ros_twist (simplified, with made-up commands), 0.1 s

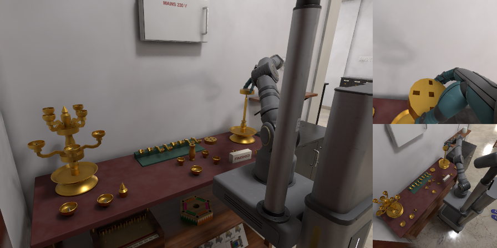R 524 -340 313, 22 36 -91, 89 -46 3, 76, tips 11 -3 104, 19 85 105, 4 84 105. Base. Camera -350 631 523, 80 -51 -32, -53 -85 1

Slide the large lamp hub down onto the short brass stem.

twist: {linear: {x: 0.003, y: 0.001, z: -0.077}, angular: {x: 0.00, y: 0.00, z: 0.00}}
gripper: {position: 0.061}
thumb: {thumb_x: 0.000, thumb_y: 0.000, thumb_z: 0.000}
index: {index_x: 0.000, index_y: 0.000, index_z: 0.000}
middle: {middle_x: 0.000, middle_y: 0.000, middle_z: 0.000}
cmd_vel: {linear: {x: 0.000, y: 0.000}, angular: {z: 0.00}}
